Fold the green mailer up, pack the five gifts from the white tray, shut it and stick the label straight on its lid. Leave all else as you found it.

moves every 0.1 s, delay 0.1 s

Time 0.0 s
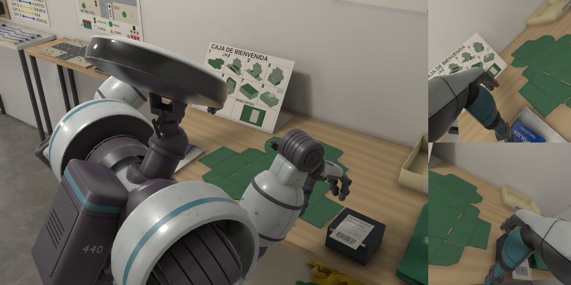C532 R575701486499600500585501553119t521487652i530630654m506630655e503739436 L485694607500600500416500446119t521514652i530370654m506370654e377696546

hold
B497500503
B487499510
B475498519
B462496528
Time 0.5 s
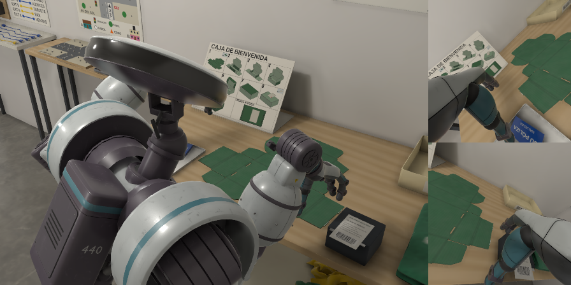C532 R570702487499600500583501556119t521487652i530630654m506630655e499739435 L477694605499600499417499444119t521513652i530370654m506370654e369695542

B451495537
B442494543
B437493548
B435492550
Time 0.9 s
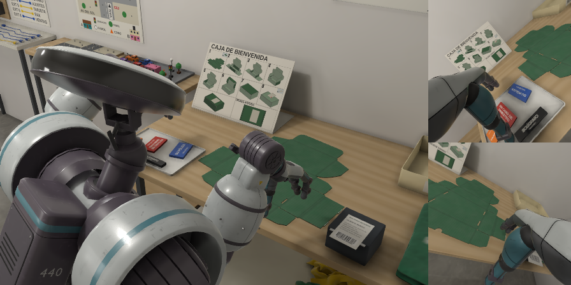C532 R536701485499600500575501567119t521487652i530630654m506630655e477739426 L427694590500600500426500433119t521514652i530370654m506370654e336696516

B434492551
B436492548
B441493545
B449494539
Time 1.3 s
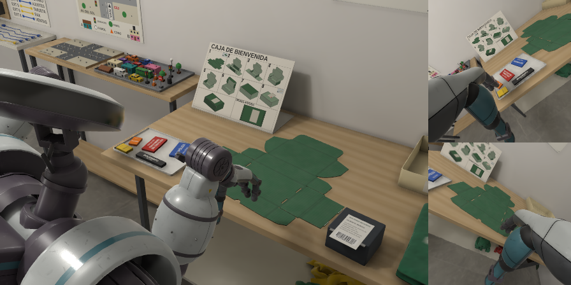C532 R504700479500600500565500576119t521487652i530630654m506630655e453739412 L382693567501600500436500424119t521514652i530370654m506370654e301696481

B459496532
B470497523
B483498514
hold
